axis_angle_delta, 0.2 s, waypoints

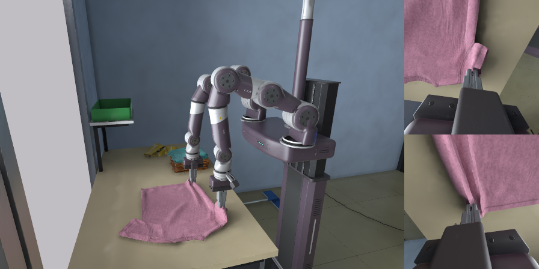R 399 -153 35, 0 0 -100, 100 0 0, 2. L 350 140 67, 1 0 -100, -100 -1 -1, 2. Base. Camera 655 963 639, -25 -92 -30, -96 26 0

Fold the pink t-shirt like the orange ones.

right position: 0.8 0.0 0.4; rotation: -0.69 0.63 -0.34 0.1; gripper: 0.1
left position: 2.5 -0.1 1.2; rotation: 0.67 0.74 0.01 0.1; gripper: 0.1
base: 0.0 0.0 0.0
